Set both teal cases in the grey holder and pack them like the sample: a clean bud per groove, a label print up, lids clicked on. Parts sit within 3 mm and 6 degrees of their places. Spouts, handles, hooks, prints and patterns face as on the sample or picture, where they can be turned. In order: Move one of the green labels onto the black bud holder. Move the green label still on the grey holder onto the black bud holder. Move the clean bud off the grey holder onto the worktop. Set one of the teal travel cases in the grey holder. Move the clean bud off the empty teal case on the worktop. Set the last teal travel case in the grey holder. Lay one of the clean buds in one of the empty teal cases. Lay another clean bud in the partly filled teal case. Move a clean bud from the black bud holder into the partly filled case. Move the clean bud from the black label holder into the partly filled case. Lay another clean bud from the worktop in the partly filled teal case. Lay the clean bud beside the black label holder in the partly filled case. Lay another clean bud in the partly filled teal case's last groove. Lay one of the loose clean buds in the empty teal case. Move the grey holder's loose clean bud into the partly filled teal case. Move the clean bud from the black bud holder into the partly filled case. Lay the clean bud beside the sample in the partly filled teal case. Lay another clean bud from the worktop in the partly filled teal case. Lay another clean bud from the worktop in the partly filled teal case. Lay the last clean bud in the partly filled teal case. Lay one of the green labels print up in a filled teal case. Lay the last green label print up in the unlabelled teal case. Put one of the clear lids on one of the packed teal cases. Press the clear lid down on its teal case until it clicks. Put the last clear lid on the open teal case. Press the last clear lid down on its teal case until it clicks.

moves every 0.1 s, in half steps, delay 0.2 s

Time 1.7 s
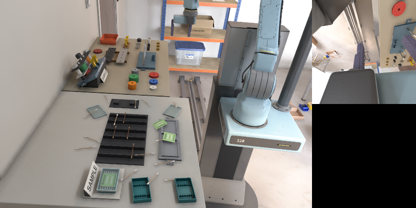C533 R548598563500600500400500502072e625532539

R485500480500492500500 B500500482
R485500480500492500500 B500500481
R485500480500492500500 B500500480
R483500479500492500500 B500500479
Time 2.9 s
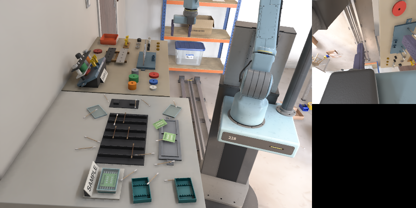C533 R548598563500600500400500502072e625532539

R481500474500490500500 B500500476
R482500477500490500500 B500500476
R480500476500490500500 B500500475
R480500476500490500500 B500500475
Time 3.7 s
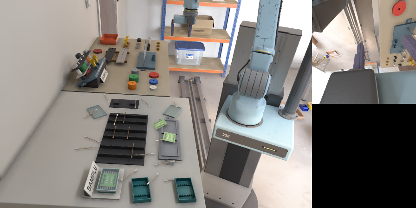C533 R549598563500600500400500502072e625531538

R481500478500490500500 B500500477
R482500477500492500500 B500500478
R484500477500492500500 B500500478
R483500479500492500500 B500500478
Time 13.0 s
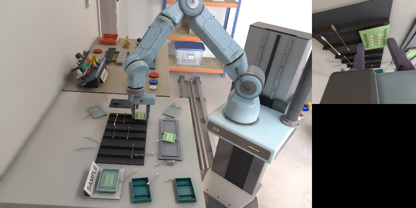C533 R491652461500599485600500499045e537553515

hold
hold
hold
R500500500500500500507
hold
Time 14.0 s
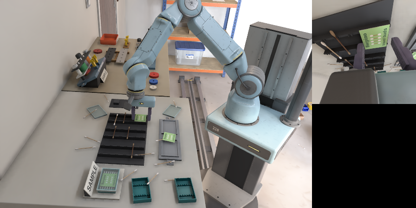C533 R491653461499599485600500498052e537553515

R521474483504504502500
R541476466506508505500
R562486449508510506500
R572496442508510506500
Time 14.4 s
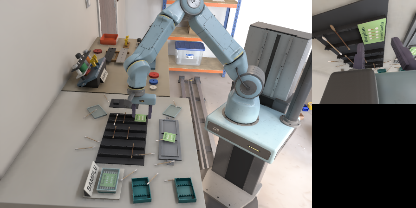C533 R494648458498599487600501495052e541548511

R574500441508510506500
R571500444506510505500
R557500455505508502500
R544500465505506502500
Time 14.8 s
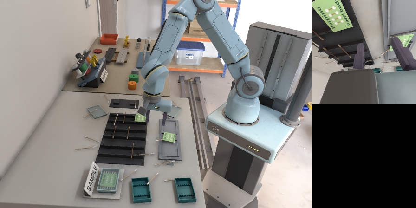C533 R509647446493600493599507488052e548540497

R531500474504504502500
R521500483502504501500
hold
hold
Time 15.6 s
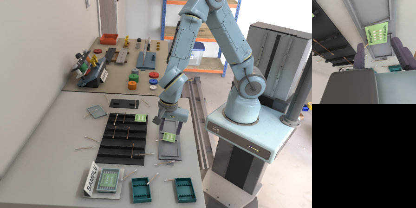C533 R518647438491600498598509483052e551538489

R503528497
R503526499500498500500
R500520500
R500510500
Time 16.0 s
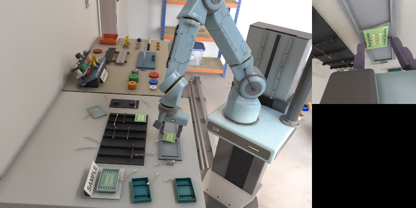C533 R519652438491600497598509484052e548540487

R500506500
hold
hold
R500506500501500503493
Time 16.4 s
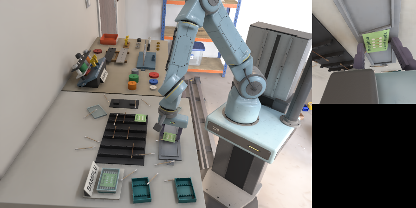C533 R519654438491600497598508485051e547541487

hold
hold
hold
R496498500
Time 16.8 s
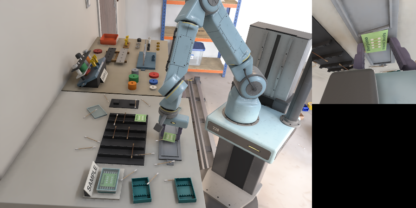C533 R520654438492600497599508485045e547541487

R496488500501500503500
R489472495
R476456489500498500500
R454456480501496498500
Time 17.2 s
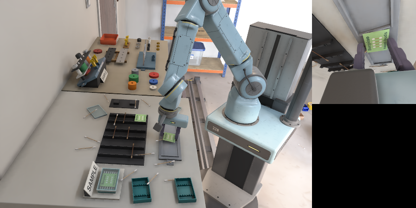C533 R519652438492600497599508485044e548540488

R431466467502494496500
R416480458502492495500
R408490455502492495500e433562492
R408498455502494496500e426576493
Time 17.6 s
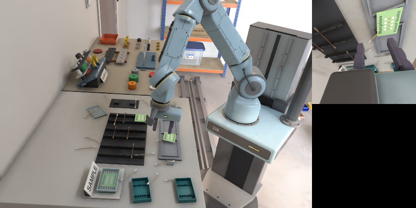C533 R507644432494600498599506488044e542545489

R408502455502494496500e431580487
R412508457502494496500e439582475
R418518459502494496500e445586471
R435528469501494498500e457574468
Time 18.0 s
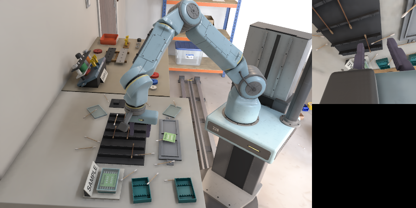C533 R487643422498600499600502494044e527562485

R457536479501496498500e471556476
R479536488e479542488
R491532496e486530502
R498518499e491518505
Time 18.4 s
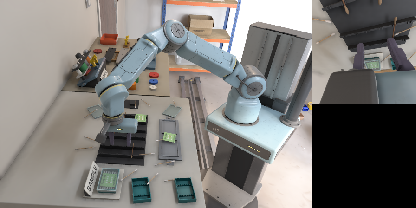C533 R475650416500600500600500497044e520576480

R500506500
hold
hold
R502488501500500500508
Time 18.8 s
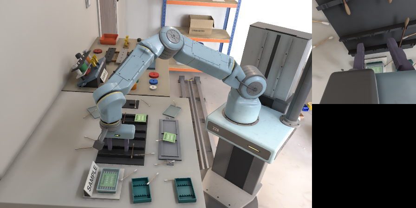C533 R474653416500600500600500497044e518578481

R505476502
R527470514499502502500
R551474527498504504500
R574482540498508505500
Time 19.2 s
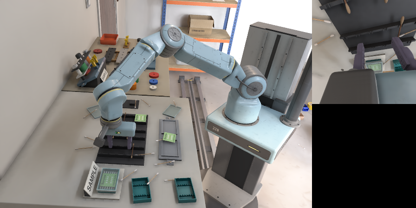C533 R477649417500600500600500497052e520574483

R589494546498508504500
R595500551498508504500
R594500550498508504500
R590500549498508504500
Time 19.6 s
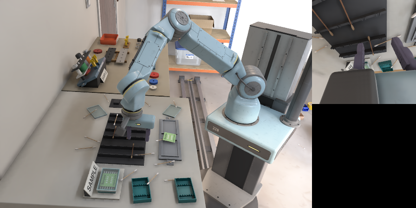C533 R495647427495600498600504491052e527562496

R587500545498508504500
R572500539498506504500
R559502530499504502500
R539506520500504500500
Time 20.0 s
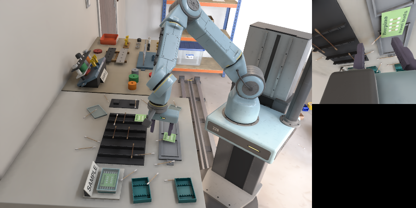C533 R514647437492600497599508485052e536551504

R523510512e515484496
R508508506
R502502501500500500500
hold
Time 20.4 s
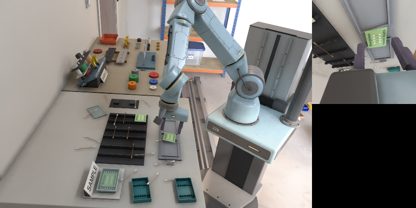C533 R520648440491600498598508484052e540548504

hold
R501518498e510488472
R499534497500498500500e516480448
R500530496e514482454
R500518500e509488471
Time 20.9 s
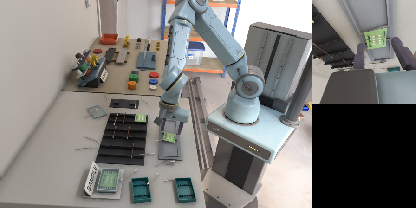C533 R520651440491600498598508484052e541546498

R499508502e505494485
hold
hold
hold
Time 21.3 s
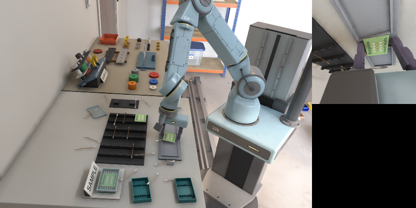C533 R519655440491600498598508484052e542545494

R500500500500500500492
hold
hold
hold
R500494500
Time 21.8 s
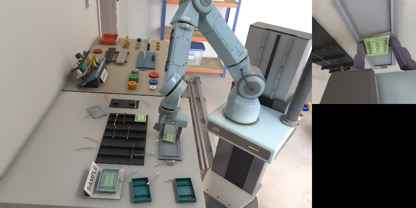C533 R519654440491600498598508484045e542545494

R501484498
R492474494500498500500
R474468489501496498500
R451470478502496496500
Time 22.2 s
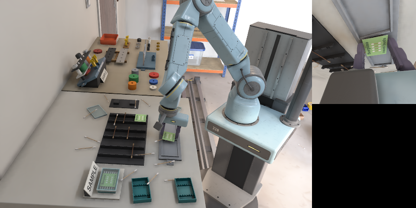C533 R519652439491600497598508485045e544544495

R430482466502494496500
R418494459502494496500
R411498458502494496500
R409500458502492496500
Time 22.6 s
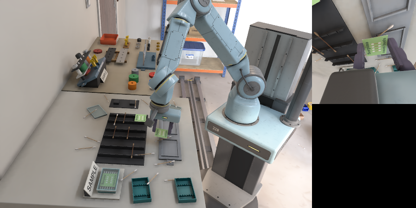C533 R507647434494600498599506489045e537550494

R412500457502492496500
R414500457502494496500e452566465
R420504462502494496500e456570467
R434512471e460568471
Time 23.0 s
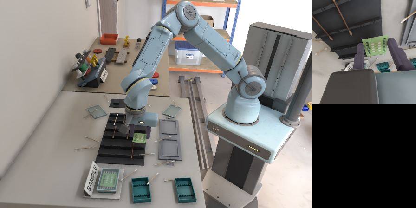C533 R488647424498600499600502494045e527563487

R454522475503496499500e469558475
R471526487e480540480
R487524494500498500500
R498516499
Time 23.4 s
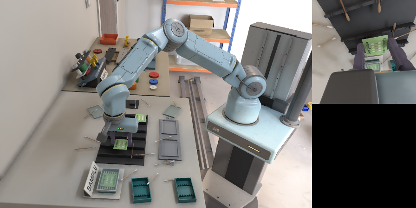C533 R475650418500600501600500497045e520575481

hold
R500502500
hold
hold
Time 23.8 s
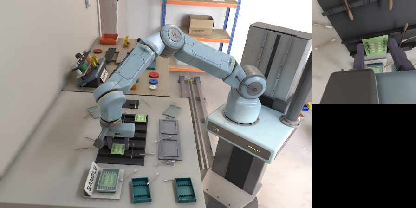C533 R474653418500600501600500498045e519577481

R500500500500500500505
hold
hold
hold
hold
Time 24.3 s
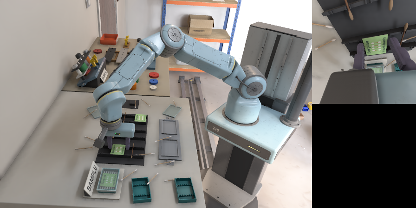C533 R474653418500600501600500498050e519577481

R500496500
R497490501
R502478501
R507468503
R507472503
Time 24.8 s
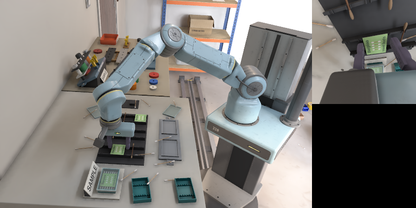C533 R474652418500600501600500498050e520575481

R502488501
hold
hold
R502486501500492500462
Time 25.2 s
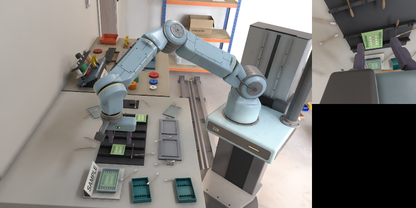C533 R475647419500600501600500498050e521573482

R508476501500480500500
R527478508500458500500
R544490515500440500500
R551498518500430500500
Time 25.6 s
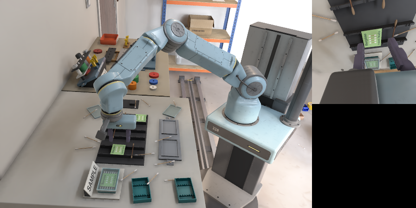C533 R476644419500600500600500509034e522570484

R555500518500428500500
R557500519500428500500
R555500518500430500500
R555500518501428498500
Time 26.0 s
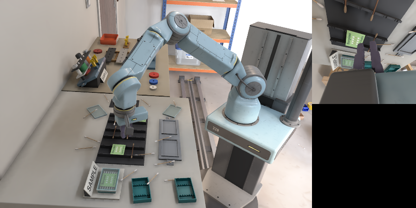C533 R488643423499600500581501558012e525565492

R554500517503428499500
R554500517502430501500
R555500518500430500500
R555502518501430498500
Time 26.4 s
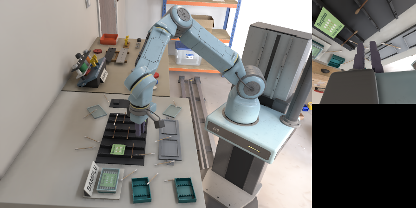C533 R500643427499600500538500592012e527562498

R555502518501430498500
R554500517501430498500
R549498517500434500500
R540500513500448500500
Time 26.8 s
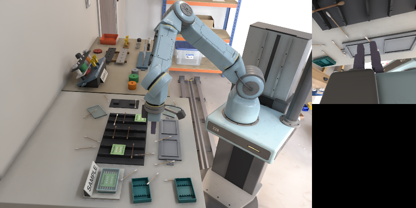C533 R512643430500600500486500599012e530559504

R529500509501462498500
R514500504501480498500
hold
hold
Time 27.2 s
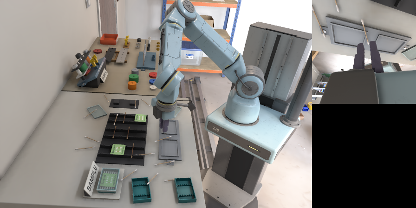C533 R520643433500600500452500588012e531558506

R500502500
R500504500
R498520499
R496540500499502502500
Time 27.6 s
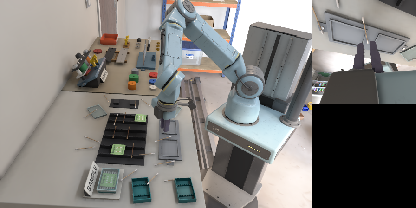C533 R520643433501600500451500587012e531558506

R496548500
R497542501
R498532499
R500518500
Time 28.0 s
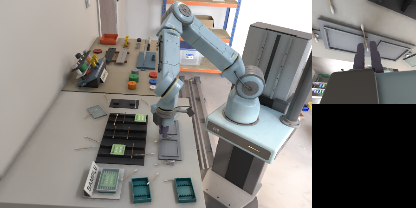C533 R520653433500600500452500588012e527563505

R502508501
hold
hold
R500502500501500498488
hold
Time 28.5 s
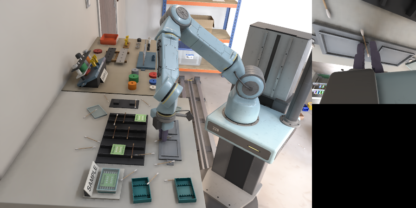C533 R519655433500600499452500588012e526564504

hold
hold
hold
hold
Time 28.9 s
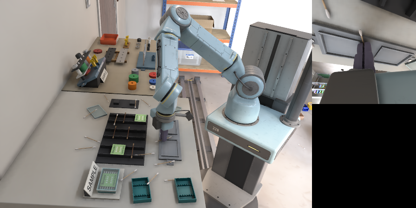C533 R519655433500600500452500588001e526564504

R500498500500496500500
R500486500500486500500
R495478502500468500500
R485478504500448500500
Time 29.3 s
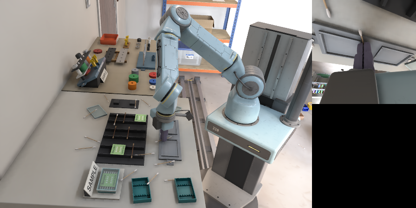C533 R519654433500600500448500585001e527564504

R476484505500436500500
R471490507500432500500
R469498506499430502500
R469506506499430502500
